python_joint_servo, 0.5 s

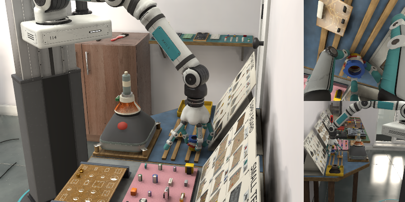R joints -21 78 58 0 44 9, 680 239 31, 0 0 -100, 98 21 0, 50, tips 0 -32 147, 112 -36 130, 20 27 146, -20 27 147, -112 -37 129. Torso joints 809. Base. Camera 1675 -618 710, -77 52 -37, 57 82 -2
arm.servo_j([-0.368, 1.366, 1.008, -0.003, 0.767, 0.160])
arm.gripper.move(0.050)
arm.move_thumb(0.000, -0.032, 0.147)
arm.move_index(0.112, -0.036, 0.130)
arm.move_middle(0.020, 0.027, 0.146)
arm.move_ring(-0.020, 0.027, 0.147)
arm.move_little(-0.112, -0.037, 0.129)
torso.move(0.809)
base.move(0.000, 0.000, 0.000)

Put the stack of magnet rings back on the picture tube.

arm.gripper.move(0.032)
arm.move_thumb(0.000, -0.022, 0.142)
arm.move_index(0.106, -0.034, 0.135)
arm.move_middle(0.014, 0.020, 0.144)
arm.move_ring(-0.013, 0.018, 0.143)
arm.move_little(-0.106, -0.035, 0.134)
